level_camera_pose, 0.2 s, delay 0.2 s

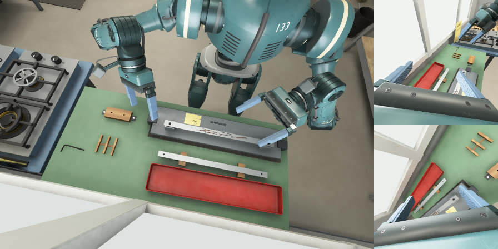R -106 479 231, 10 83 -55, -65 47 60, 110. L 203 430 166, -85 36 -38, -28 29 91, 110. Base. Camera 770, 6 93 35, 100 -6 0
R474620308510583445435547560110 L551608291415536462472529591110 B500500500

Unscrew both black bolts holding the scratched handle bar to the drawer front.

R482633308513593465456537582110
